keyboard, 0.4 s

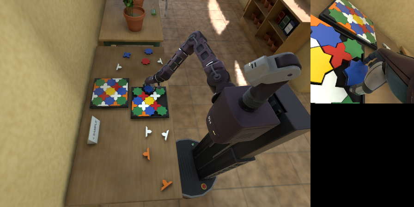R 12 940 716, 0 100 0, -94 0 34, 38, tips 12 5 104, 13 73 105, 5 38 52, -8 36 47, -19 35 43. Base. Camera 979, 5 85 53, 100 -6 0

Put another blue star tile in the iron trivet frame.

> d1 s14 x15 thumb 0 -2 0 index -1 1 0
